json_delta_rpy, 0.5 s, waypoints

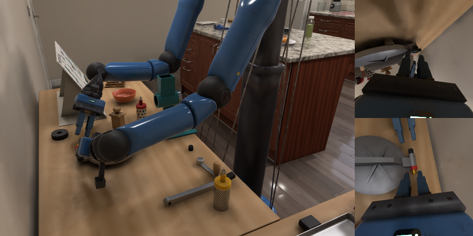R 625 13 74, 40 56 -72, 88 -3 47, 21. L 632 130 66, 26 -82 -51, 88 -2 47, 22. Base. Camera 664 883 532, -36 -82 -45, -91 41 -1

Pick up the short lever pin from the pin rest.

{"right": {"position": {"x": 0.9, "y": 0.7, "z": 66.7}, "rotation": {"roll": 0.0, "pitch": 0.1, "yaw": 0.1}}, "left": {"position": {"x": 0.2, "y": 0.2, "z": 67.7}, "rotation": {"roll": -0.3, "pitch": 0.4, "yaw": 0.1}}, "base": {"forward": 0.1, "left": -0.1, "turn_left": 0.0}}
